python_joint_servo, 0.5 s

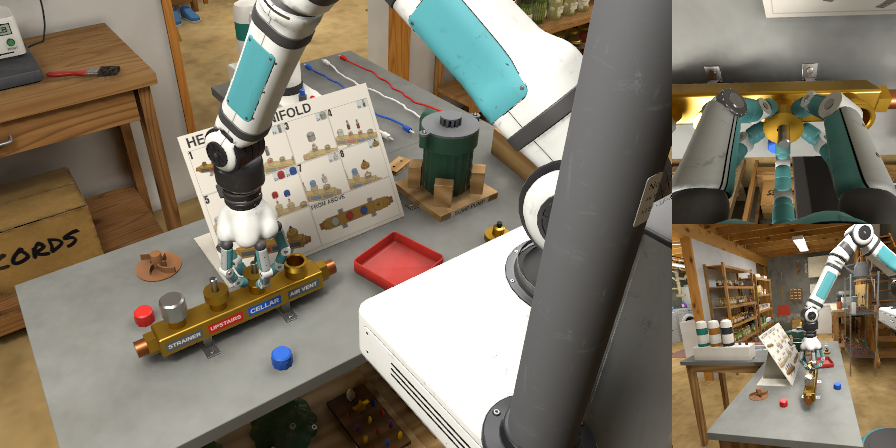R joints -21 42 107 0 31 167, 535 184 105, 0 0 -100, -83 -56 0, 35, tips 0 -25 146, 23 -6 146, 14 21 146, -17 20 146, -24 -9 146. Torso joints 783. Base. Camera -226 469 783, 70 -41 -59, -53 -85 -4
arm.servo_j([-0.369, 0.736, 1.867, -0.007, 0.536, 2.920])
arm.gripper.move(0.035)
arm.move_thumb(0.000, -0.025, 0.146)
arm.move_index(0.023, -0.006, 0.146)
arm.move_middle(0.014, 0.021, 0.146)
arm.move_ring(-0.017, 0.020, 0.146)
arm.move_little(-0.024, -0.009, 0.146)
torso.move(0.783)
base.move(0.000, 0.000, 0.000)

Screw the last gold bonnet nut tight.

arm.servo_j([-0.368, 0.734, 1.868, -0.009, 0.537, 2.937])
arm.gripper.move(0.036)
arm.move_thumb(0.000, -0.026, 0.146)
arm.move_index(0.025, -0.006, 0.146)
arm.move_middle(0.015, 0.022, 0.146)
arm.move_ring(-0.017, 0.022, 0.146)
arm.move_little(-0.025, -0.009, 0.146)
